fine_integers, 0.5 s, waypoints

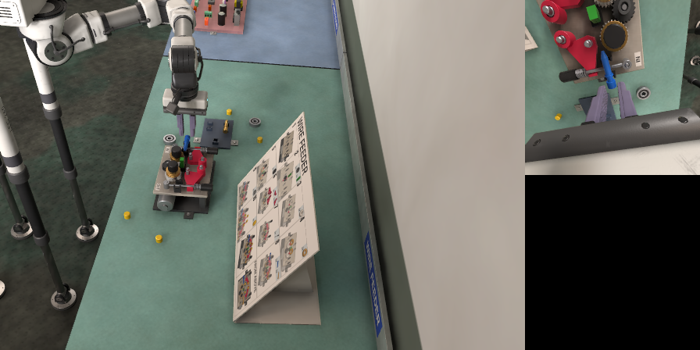R 640 -170 109, 1 -1 -100, -100 -1 -1, 19. Base. Camera 832 -1269 1016, 2 72 -69, 100 4 7
64044,-16977,10898,22261,-22136,176,1853,0,0,0

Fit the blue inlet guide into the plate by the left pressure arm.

64090,-19316,11507,22261,-22137,168,1853,-3,0,0
